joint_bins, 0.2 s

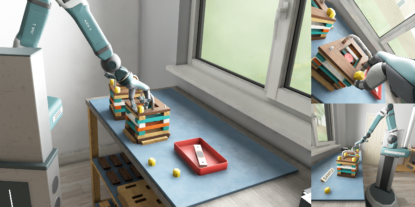R joints 70 12 139 -12 -13, 212 -407 176, -10 -11 -99, 50 -87 5, 19, tips 15 22 125, 16 69 126, 6 44 74. Torso joints 663. Base. Camera -1036 -506 714, 92 3 -38, 4 -100 3

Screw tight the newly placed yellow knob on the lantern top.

123 128 136 109 69 50 128 128 128 128 128 128 128 128 129 128 128 128 128
